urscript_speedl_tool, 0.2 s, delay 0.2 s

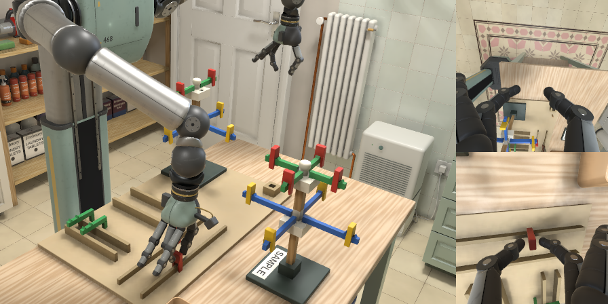R -72 733 897, -7 99 -11, -56 -13 -82, 23, tips 0 -21 145, 23 101 130, 0 19 147, -23 99 132. L 217 500 1592, -1 100 0, 82 1 -57, 39, tips 0 29 145, 23 -102 129, 0 -27 147, -23 -103 129. Base. Camera 795, 3 46 89, 100 -6 0

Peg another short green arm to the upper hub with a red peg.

speedl(in_tool([0.000, 0.000, 0.000, 0.00, 0.00, 0.00]), a=5) # right
rq_move(230) # right
set_thumb([0.000, 0.005, 0.000]) # right
set_index([0.000, 0.000, 0.000]) # right
set_middle([0.000, -0.005, 0.000]) # right
set_ring([0.000, 0.000, 0.000]) # right
speedl(in_tool([0.000, 0.000, 0.000, 0.00, 0.00, 0.00]), a=5) # left
rq_move(175) # left
set_thumb([0.000, 0.000, 0.000]) # left
set_index([0.000, 0.000, 0.000]) # left
set_middle([0.000, 0.000, 0.000]) # left
set_ring([0.000, 0.000, 0.000]) # left
set_base([0.000, 0.000, 0.00])
